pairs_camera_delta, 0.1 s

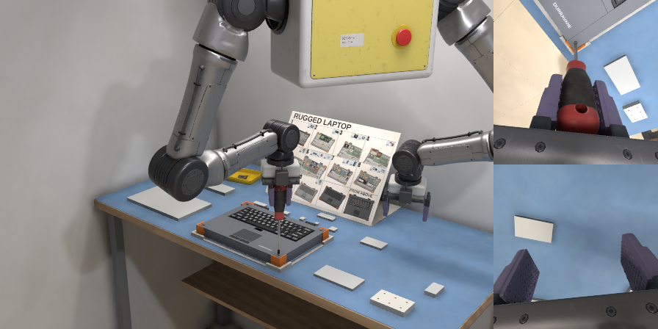R 439 130 1692, 7 87 49, 94 11 -32, 94. L 85 90 1593, 0 94 35, 100 -2 5, 31. Base. Camera 829, -1 -94 -34

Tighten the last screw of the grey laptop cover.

R: position x=+0 y=+0 z=+0 rotation rx=-0.1 ry=-0.1 rz=-0.1 | L: position x=+1 y=+2 z=+0 rotation rx=+0.2 ry=+22.2 rz=+7.6 grip=-9 | base forward=+0 left=+0 turn_left=+0.0
